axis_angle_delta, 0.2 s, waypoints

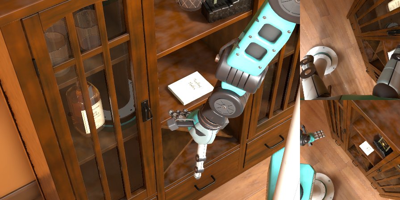R 93 398 280, 6 40 -91, 86 44 25, 106, tips 0 -77 113, 19 86 109, 0 85 110, -19 86 109. Camera -623 275 1224, 65 19 -73, 22 -97 -5

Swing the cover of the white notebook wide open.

position: 3.7 -1.1 -2.0; rotation: 0.29 0.12 -0.95 5.3; thumb: 0.0 0.1 0.0; index: 0.0 0.1 -0.1; middle: 0.0 0.0 -0.1; ring: 0.0 0.1 -0.1
